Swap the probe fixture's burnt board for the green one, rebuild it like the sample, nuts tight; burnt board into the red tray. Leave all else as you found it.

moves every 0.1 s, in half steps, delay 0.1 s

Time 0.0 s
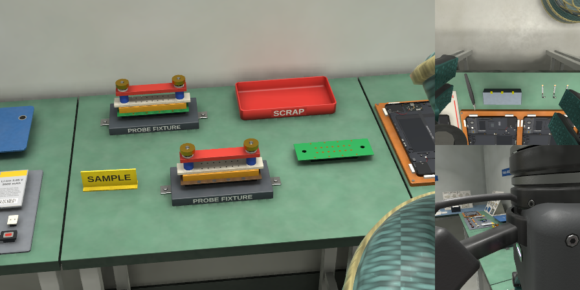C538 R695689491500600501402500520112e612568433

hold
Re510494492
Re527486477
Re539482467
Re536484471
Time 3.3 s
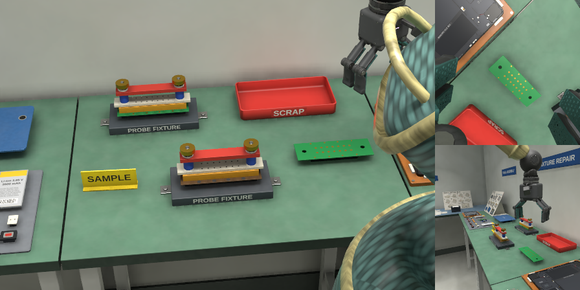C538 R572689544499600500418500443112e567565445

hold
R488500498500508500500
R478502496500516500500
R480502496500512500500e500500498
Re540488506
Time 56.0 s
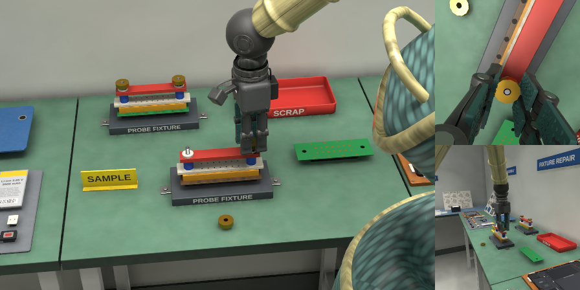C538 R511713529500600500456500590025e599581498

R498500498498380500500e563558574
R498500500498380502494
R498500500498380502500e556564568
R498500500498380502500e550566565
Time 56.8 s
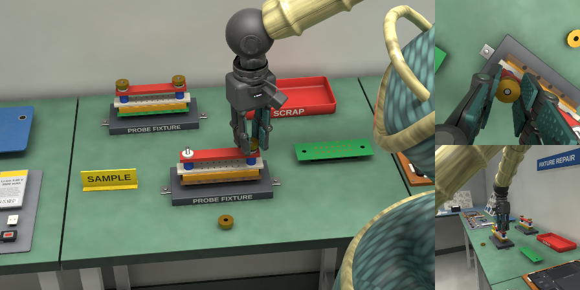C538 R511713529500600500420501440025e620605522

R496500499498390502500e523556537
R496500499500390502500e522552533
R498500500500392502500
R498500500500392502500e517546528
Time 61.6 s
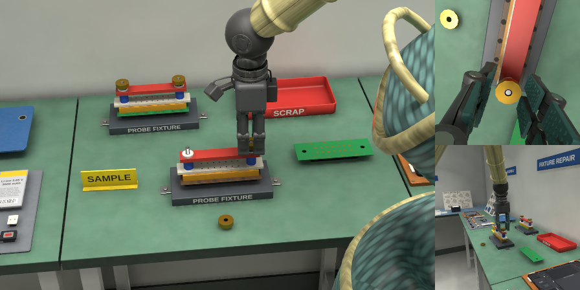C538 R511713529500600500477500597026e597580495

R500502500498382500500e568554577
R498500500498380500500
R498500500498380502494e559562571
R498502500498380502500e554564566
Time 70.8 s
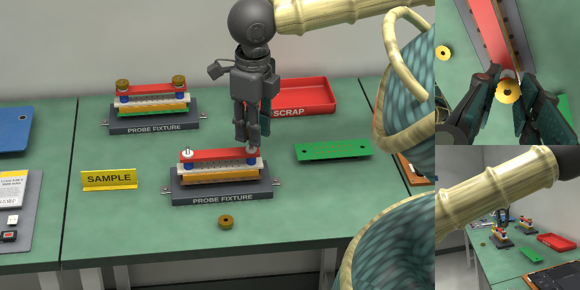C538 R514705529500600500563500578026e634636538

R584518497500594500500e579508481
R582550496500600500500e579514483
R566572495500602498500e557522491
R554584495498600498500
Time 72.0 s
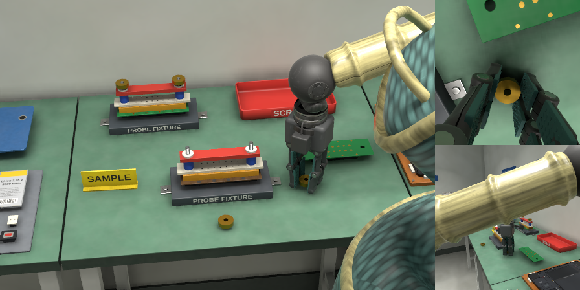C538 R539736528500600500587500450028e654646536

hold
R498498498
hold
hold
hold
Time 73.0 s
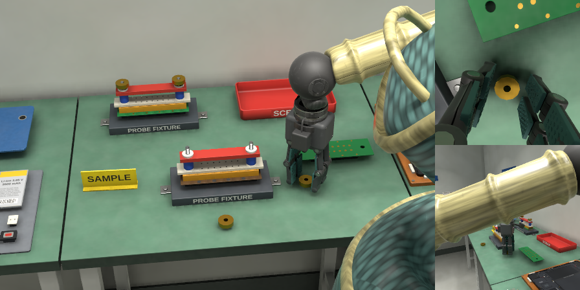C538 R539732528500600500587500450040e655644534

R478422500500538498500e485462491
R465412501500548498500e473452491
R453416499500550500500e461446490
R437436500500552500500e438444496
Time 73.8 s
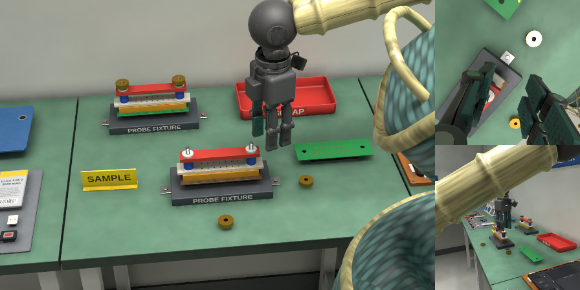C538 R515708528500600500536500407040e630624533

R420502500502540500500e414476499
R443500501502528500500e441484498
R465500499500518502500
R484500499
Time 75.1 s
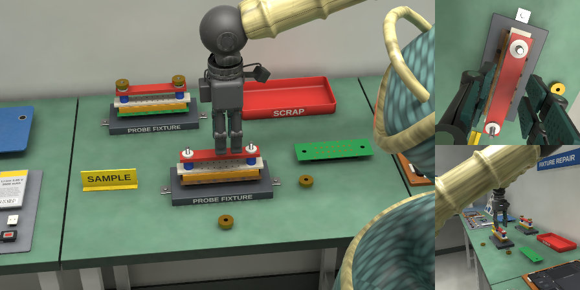C538 R500713528500600500509500400040e614622534

R498520498e495512507
R500510500
hold
R500500498
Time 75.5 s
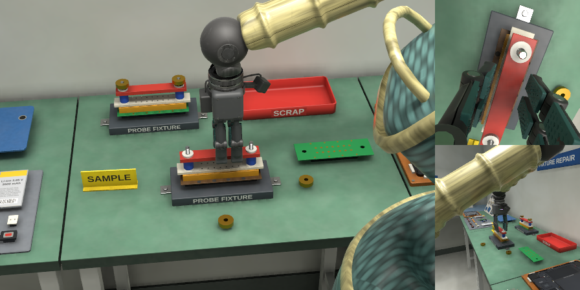C538 R500717528500600500509500400040e614623535

R498500498500500500480
hold
hold
hold
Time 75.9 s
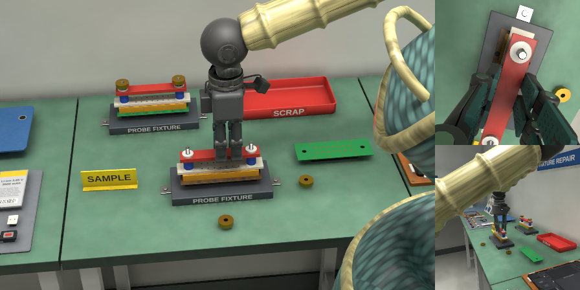C538 R500717528500600500509500400025e614623534

hold
R500500500500500500492
hold
hold
R500492500
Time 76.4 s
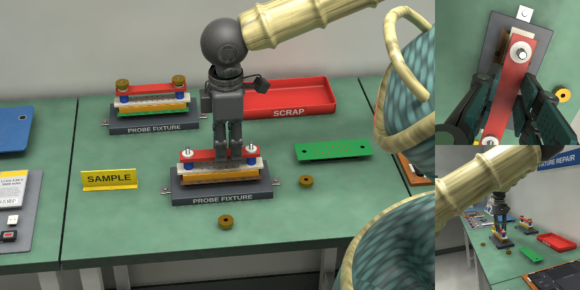C538 R500717528500600500509500400025e614623535

R500480500
R498462498
R496448497e506482489
R485448491e494482489
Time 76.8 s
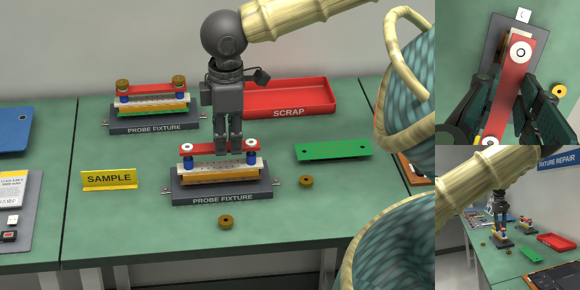C538 R500711528500600500509500400025e615621533

R467460481e473482491
R442482466e443482491
R424500452e418486492
R415510446e408492490
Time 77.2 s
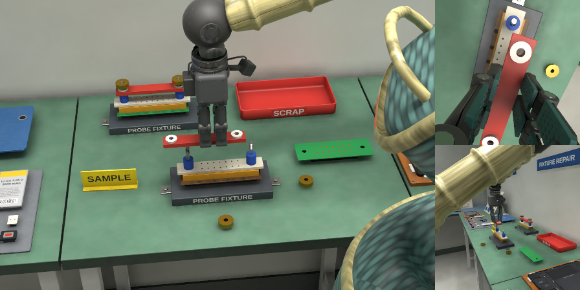C538 R488705521501600500509500400025e604617531

R413512446e405494487
R415524446e407502487
R420538449e408510490
R427556455e412520491
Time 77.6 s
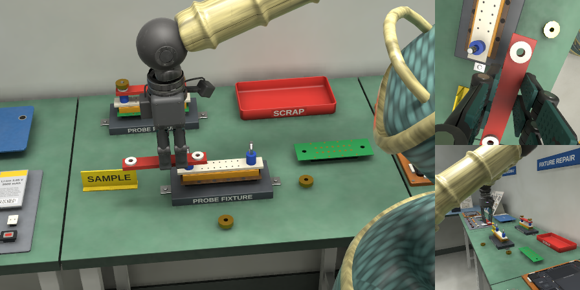C538 R470710510501600500508500400025e583617528

R433566458e416526493
R435572458e416532491
R439574459e420534490
R458570473e440534494
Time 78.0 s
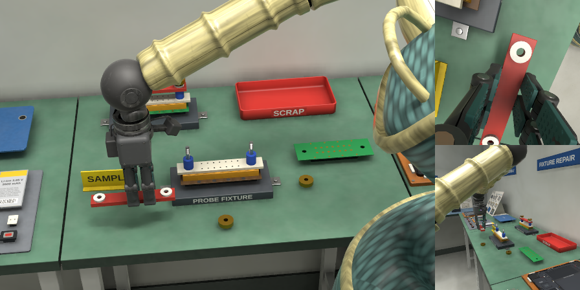C538 R456725501501600500509500400025e564623526

R478562487e463528501
R493546496e481522504
R500528500e491514504
R500512498e496506501
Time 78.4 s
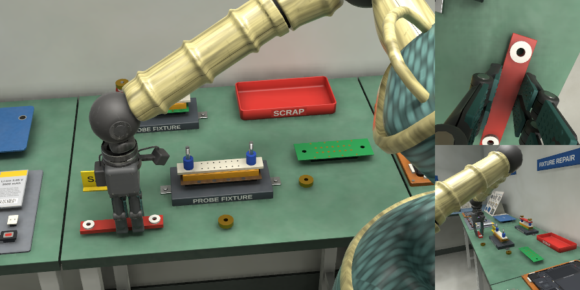C538 R453736499500600500509500400025e558628526

R500506500502500500510e500500500
R502502500
hold
hold
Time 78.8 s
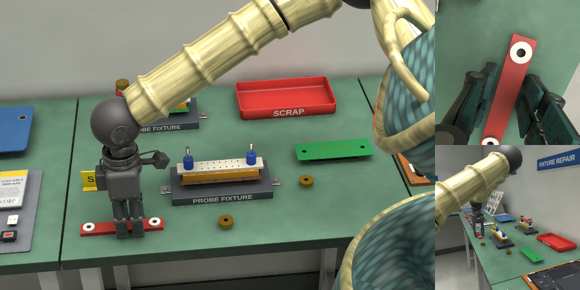C538 R453737499500600501509501400035e558628526

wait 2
R498494500
R500488500
R500478500
R502468500
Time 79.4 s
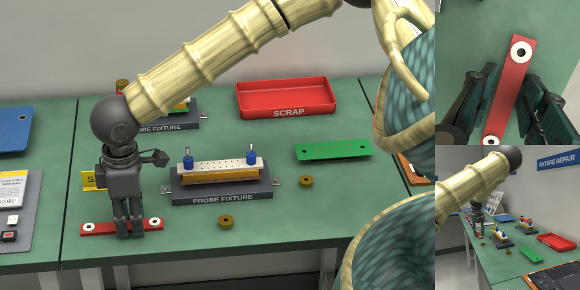C538 R453735499500600501509501400036e559627526

R512444513e532480502
R527422528500500500497e554472507
R544416544e569468510
R553420551e580470510
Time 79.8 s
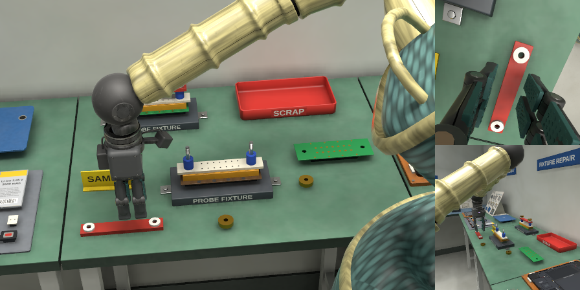C538 R457722504500600501508501400033e569621527

R558430558e581478512
R561438563e581484512
R568456567e583492515
R568476567e578502516
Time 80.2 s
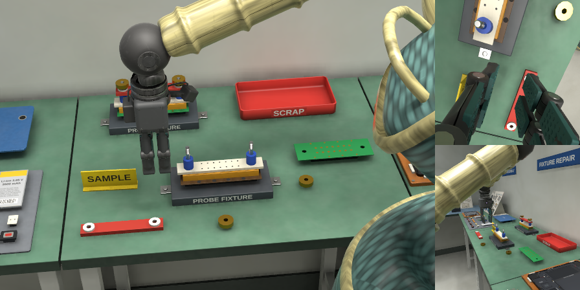C538 R470707516499600500509500400033e588617529

R554506554500500498497
R534534533
R513560515
R503572505500500500500e491530516
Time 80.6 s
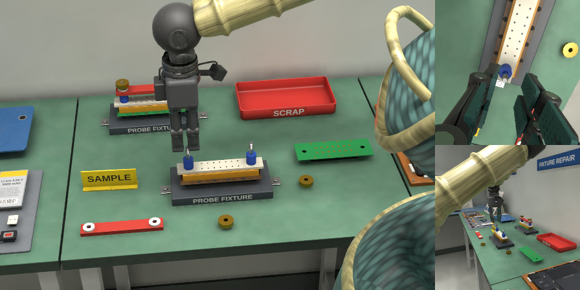C538 R480710526500600500509500400030e595620532

R500560500e489528514
R500538498e492518509
R501516496
hold
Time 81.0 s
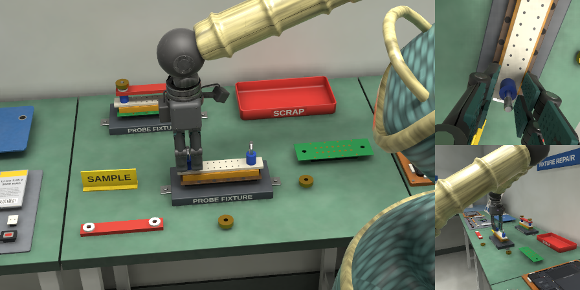C538 R481721526500600500509500400030e594625535

hold
R500498500500500500481
R498498500
R498500500
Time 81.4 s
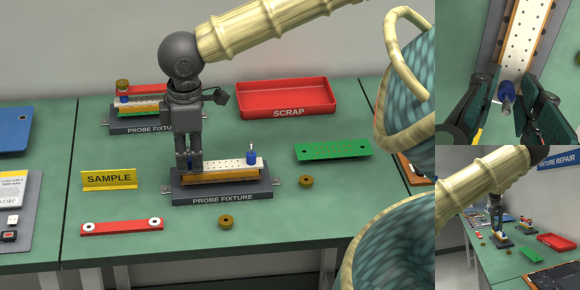C538 R480721527500600500509500400016e594625535

hold
hold
R500500500500500500495
R500500500500500500504
hold
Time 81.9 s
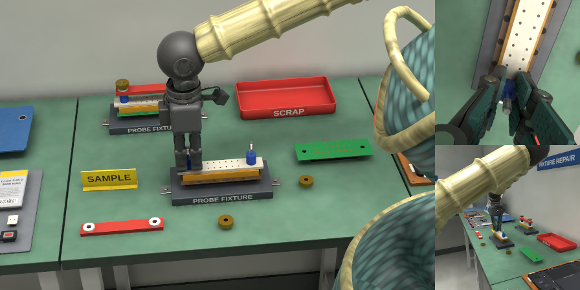C538 R480721527500600500509500400015e593625535

hold
R500494498
R500482498
R500466500
R500452500
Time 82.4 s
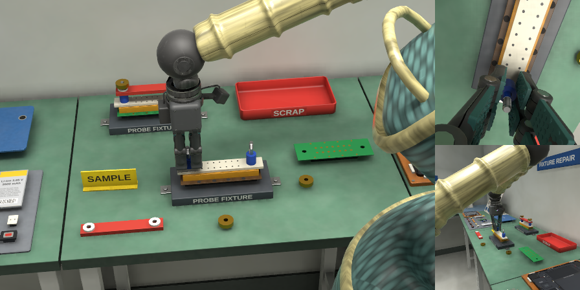C538 R480719527500600500509500400015e594623534

R500444500e512482490
R500444498e512482490
R501452484e508482489
R503466466
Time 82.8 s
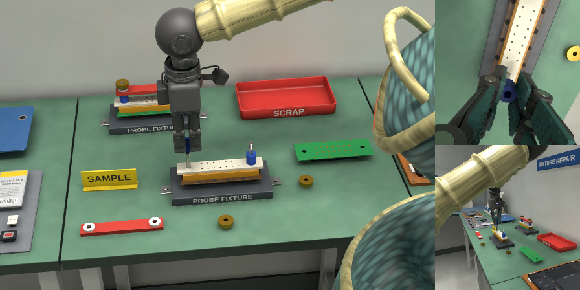C538 R481707526500600500509500400015e597619531

R504492442
R507520426e489488492
R506552428e482502500
R506576440e473514505
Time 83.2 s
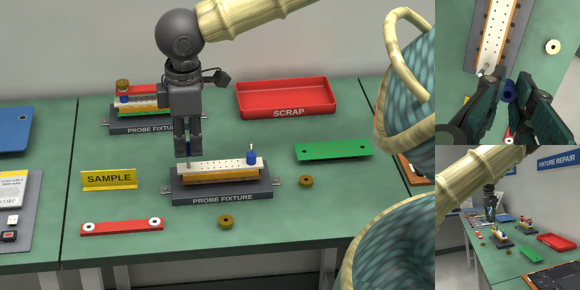C538 R481707515500600501509501400015e596616529

R504590448e468522508
R503588456e467524510
R504576470e469524510
R503566484e476522509
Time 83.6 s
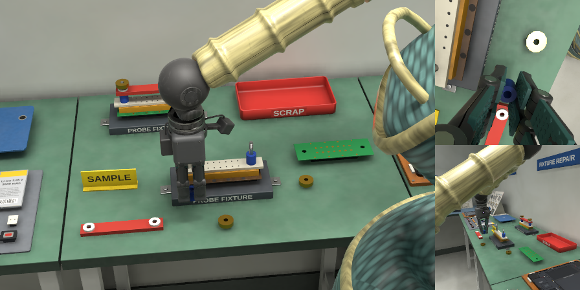C538 R482727503500600500509500400015e587621531

R501544494e484518507
R500526498
R500512500
R500504500500500500513
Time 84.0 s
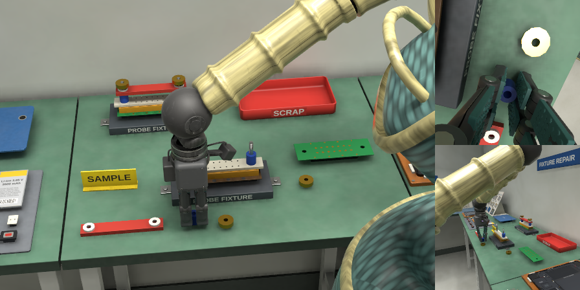C538 R483735502500600500508500400015e585623532

hold
hold
hold
hold
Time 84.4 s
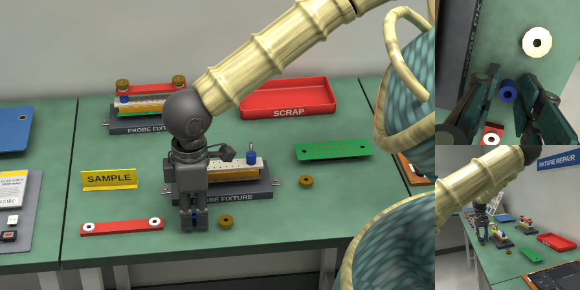C538 R483736502500600500508500400028e585623532

hold
R500494500
R500488500
R498474498
R500460500
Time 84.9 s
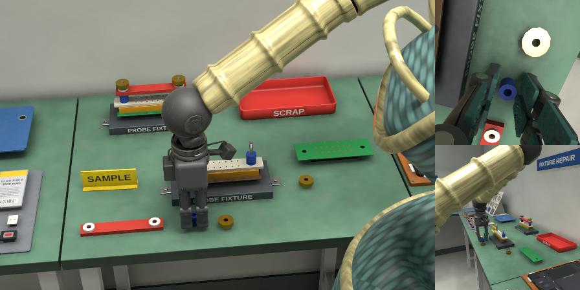C538 R483733502500600500508500400028e586622532

R512438513e538480495
R525418526e560478496
R538408536e577474493
R548412544e583480494
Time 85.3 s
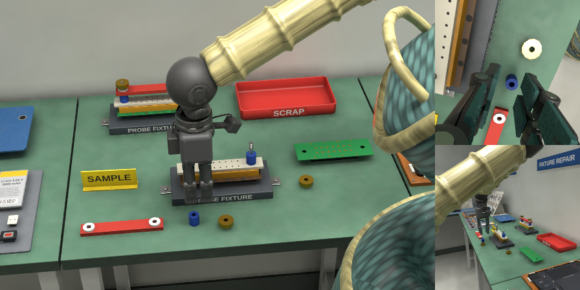C538 R488716506500600500509500400028e598617530

R560434557e590492500
R570456569e593504502
R577476575e593516504
R573488572e587520505
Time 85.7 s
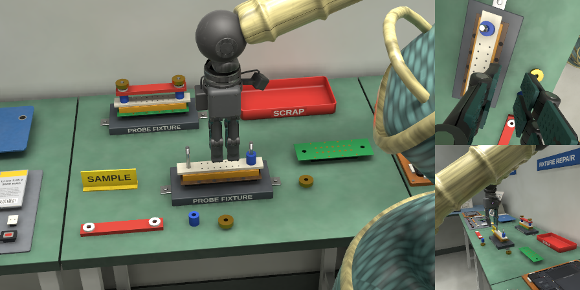C538 R502705520499600500509500400028e618617531

R556510554e562522506
R538534536e535524509
R519560518e507526514
R505572505e491526516
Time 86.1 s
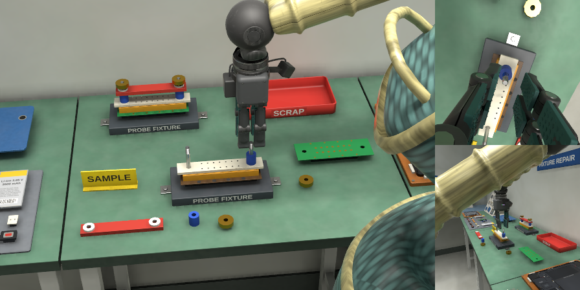C538 R511712529500600500509500400028e627623533

R500562500e485520513
R498538500e490512508
R498516498
R500504498
